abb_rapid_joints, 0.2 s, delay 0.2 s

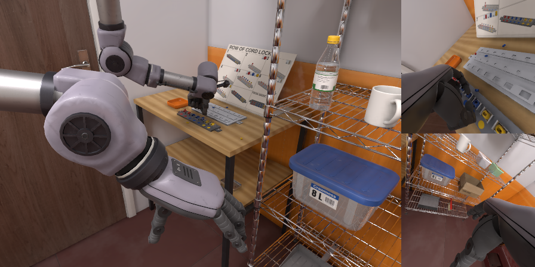R joints -58 0 137 0 -42 0, 167 -271 969, 0 0 -100, 100 0 0, 96, tips 15 -12 123, 26 105 124, 5 106 125, -16 106 122, -40 102 103. L joints -9 12 82 -24 -81 107, 311 465 844, 0 -1 -100, 18 -98 1, 6, tips 16 -31 108, 22 -62 110, 5 -44 74, -11 -40 66, -27 -37 60. Torso joints 638. Base. Camera 131 -546 1273, 15 88 -45, 98 -17 -1
T_ROB_R: MoveAbsJ [-57.9,-0.1,137.1,-0.1,-42.2,0.0], vmax, fine, tool0;
T_ROB_R: g_MoveTo 96.0;
T_ROB_R: Set_thumb [15.0,-12.1,123.1];
T_ROB_R: Set_index [25.9,105.4,124.4];
T_ROB_R: Set_middle [5.0,106.4,125.3];
T_ROB_R: Set_ring [-16.1,106.2,121.7];
T_ROB_R: Set_little [-39.7,102.0,103.2];
T_ROB_L: MoveAbsJ [-8.8,12.0,81.5,-24.3,-81.1,106.9], vmax, fine, tool0;
T_ROB_L: g_MoveTo 6.4;
T_ROB_L: Set_thumb [15.7,-31.2,108.4];
T_ROB_L: Set_index [22.2,-61.5,109.6];
T_ROB_L: Set_middle [5.0,-43.7,74.2];
T_ROB_L: Set_ring [-11.3,-40.0,66.4];
T_ROB_L: Set_little [-27.0,-37.4,59.8];
Set_torso [638.1];
Set_base [0.0,0.0,0.0];

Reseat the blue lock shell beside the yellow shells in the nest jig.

T_ROB_R: MoveAbsJ [-57.9,0.0,137.1,0.0,-42.3,0.1], vmax, fine, tool0;
T_ROB_R: Set_thumb [15.0,-12.0,123.1];
T_ROB_L: MoveAbsJ [-7.3,11.2,78.2,-25.0,-81.4,110.4], vmax, fine, tool0;
T_ROB_L: g_MoveTo 6.2;
T_ROB_L: Set_thumb [15.8,-31.1,108.5];
T_ROB_L: Set_index [22.2,-61.1,110.0];
T_ROB_L: Set_middle [5.0,-43.6,74.0];
T_ROB_L: Set_ring [-11.3,-39.9,66.7];
T_ROB_L: Set_little [-27.0,-37.4,59.9];
Set_base [-0.1,0.2,0.0];
